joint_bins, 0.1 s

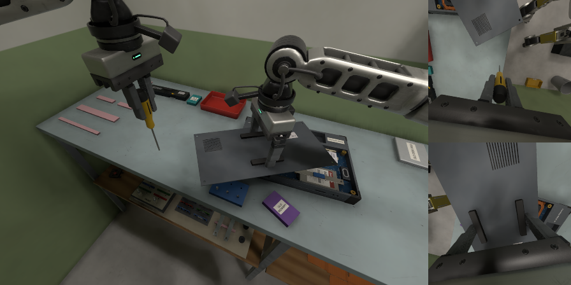R joints 82 38 -80 107 -95 97 150, 420 -130 980, 0 0 -100, 99 15 0, 104. L joints 104 37 -86 102 -76 99 -53, 420 129 1094, 0 -2 -100, -87 50 0, 21. Torso joints 434. Base. Camera 120 -2 1308, 69 -2 -72, -3 -100 0

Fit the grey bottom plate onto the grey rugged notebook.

127 132 128 130 127 127 133 217 128 128 128 128 128 128 128 0 128 128 128 128
